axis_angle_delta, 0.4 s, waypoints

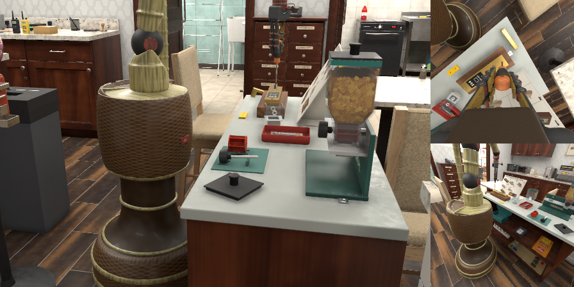R 418 435 1005, 0 0 -100, 27 96 0, 31. Base. Camera 1109 -1416 1241, -45 83 -33, 88 48 0

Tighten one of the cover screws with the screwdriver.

position: 0.0 -0.1 -0.8; rotation: 0.00 0.01 -1.00 27.9; gripper: 0.0
base: 0.0 0.0 0.0
